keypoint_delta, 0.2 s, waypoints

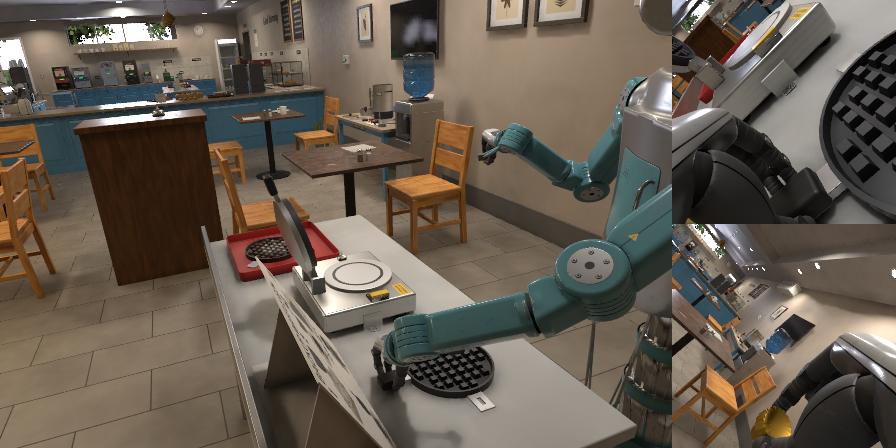R 455 346 1432, 7 78 62, -8 -61 78, 13, tips 16 27 124, 16 65 126, 7 45 63. L 72 632 768, -5 99 12, 34 13 -93, 28, tips 15 -24 124, 21 -67 125, 4 -68 125. Base. Camera 652, -2 35 93, 100 6 0

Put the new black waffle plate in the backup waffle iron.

R501500499497493511499509491t501516495i501484494m500500500 L504500491495498514501502482t501481495i499514496m500507498 B500500500
